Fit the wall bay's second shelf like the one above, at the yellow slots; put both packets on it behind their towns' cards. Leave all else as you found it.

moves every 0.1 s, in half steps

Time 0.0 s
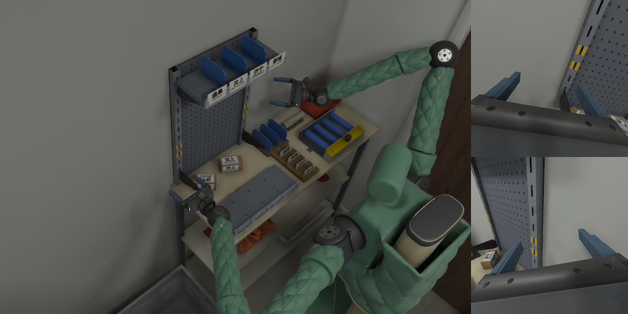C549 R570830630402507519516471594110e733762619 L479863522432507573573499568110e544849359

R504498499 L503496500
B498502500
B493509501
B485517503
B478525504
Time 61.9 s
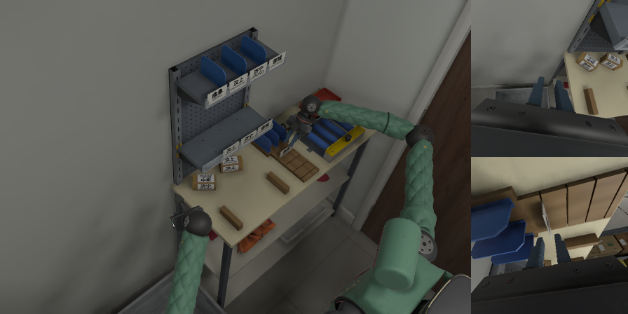C549 R597892608463586466568500427022e739854592 L480853481467571562588500547022e489871335

hold
hold
R500496497
R500494497
hold
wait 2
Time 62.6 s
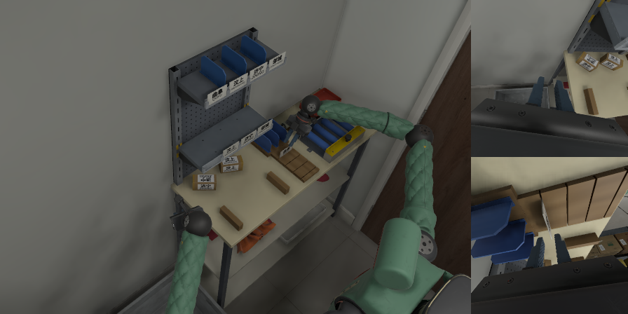C549 R596892608463586466568500427022e739854592 L480853481467571562588500547022e489871335

R502514499
R503532498
R503542498
R503538498
R502522499
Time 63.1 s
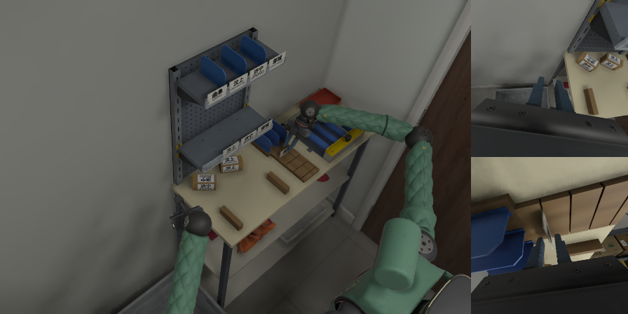C549 R596900608463586466568500427022e739857593 L480853481467571562588500547022e489871335

hold
hold
R500496497500500500478
hold
R502498499
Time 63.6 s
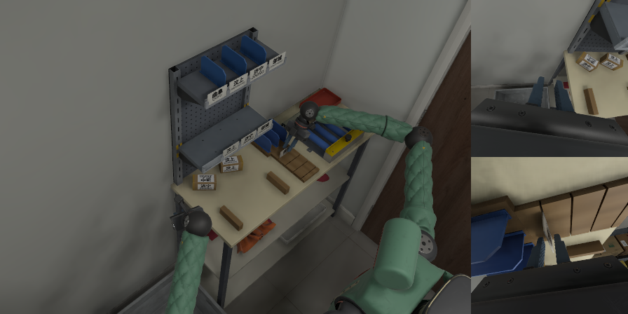C549 R596901608463586466568500427009e739857593 L480853481467571562588500547022e489871335

hold
hold
hold
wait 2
R503474498
R505446496
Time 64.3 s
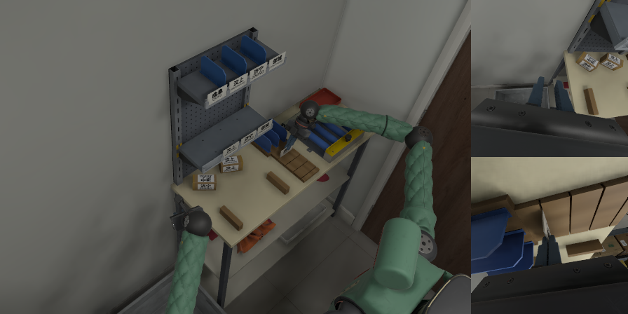C549 R597900607463586465568500427001e739857593 L480853481467571562588500547022e489871335

R512418486
R517406470e499468496
R504402452
R485412439
R466426428
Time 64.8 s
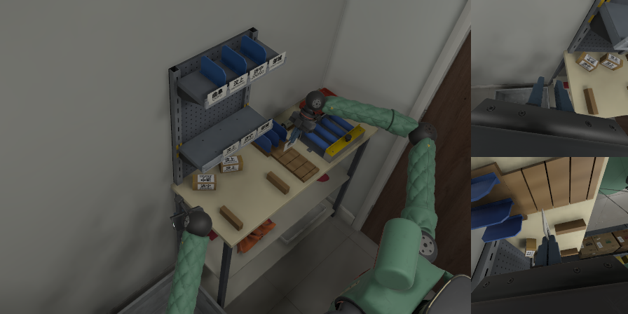C549 R596875596463586466568500427001e740849591 L480852480466571562588500547022e489871335

R454434422
R451436417e442460503
R452438419
R451434417
R452438419
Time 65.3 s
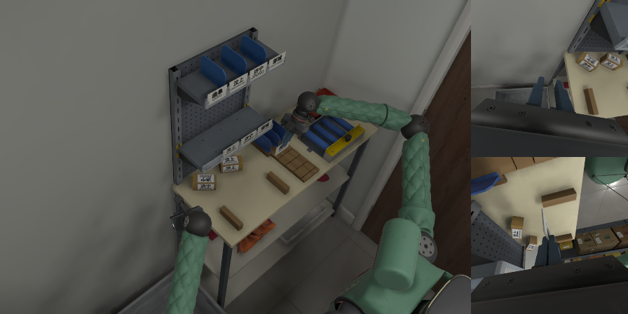C549 R582858575463586466568500427001e728838592 L480853481467571562588500547022e489872335

R447442419
R443446423
R434448425e414456492
R427454429501500502500e409456488
R421460434e405462486
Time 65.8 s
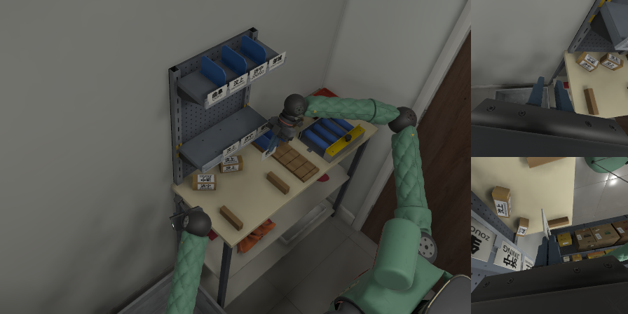C549 R563846555463587466568501427001e709826590 L480853480467571562588500547022e489872335

R415466439
R413470443
R412472446
R411472444
R411472444
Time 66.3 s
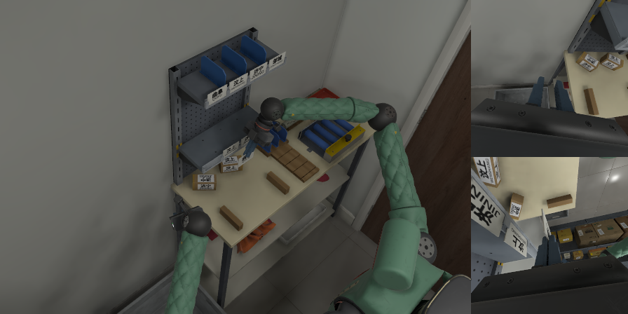C549 R538838540463587466568501427001e683818584 L480853481467571562588500547022e489872335

R410472443
R411472447501500502500
R416478465
R423482487
R441490514
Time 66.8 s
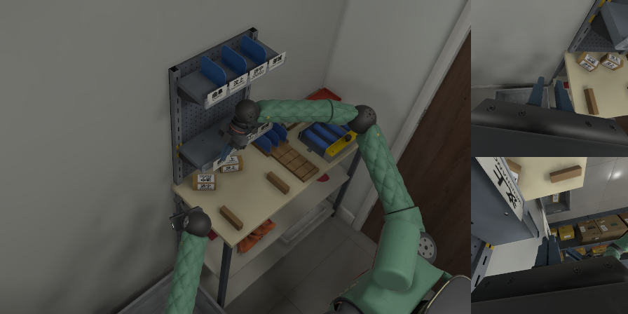C549 R515833532463587467569501427001e659813575 L480853480467571562588500547022e489871335

R456496525
R477498520
hold
hold
hold
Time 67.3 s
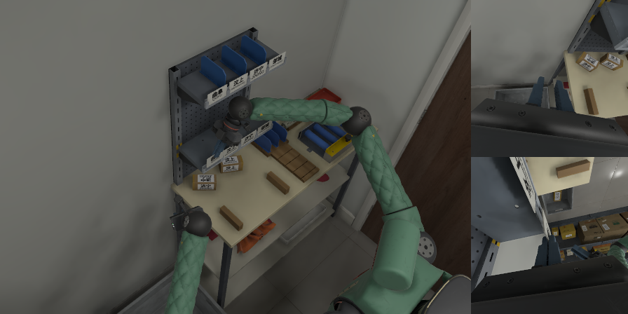C549 R510833535463587467568501427001e654814573 L480853480467571563588500547022e489871335

hold
hold
R504498502
R507498502
R506498501
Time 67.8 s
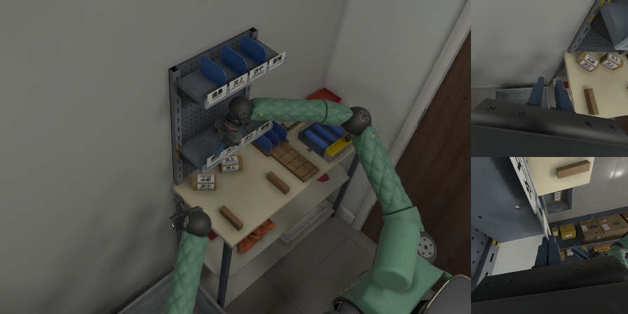C549 R511833535463587467568501427001e654814573 L480853481467571562588500547022e489871335

hold
hold
hold
R496498508
R491498514498498501500
R491500512
